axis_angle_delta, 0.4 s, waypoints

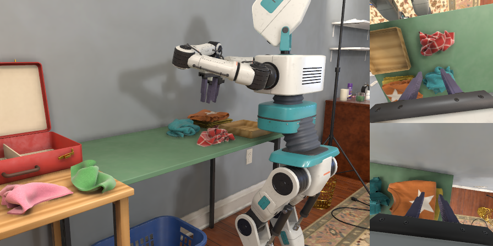R 645 -125 143, 22 0 -98, 1 -100 1, 45. L 407 154 202, 14 0 -99, -1 100 0, 60. Base. Camera -746 1353 421, 73 -66 -20, -67 -74 0

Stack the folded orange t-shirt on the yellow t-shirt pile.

right position: 2.1 -1.3 -6.6; rotation: 0.14 -0.99 -0.01 0.8
left position: 0.0 0.0 0.0
base: 0.0 0.0 0.0
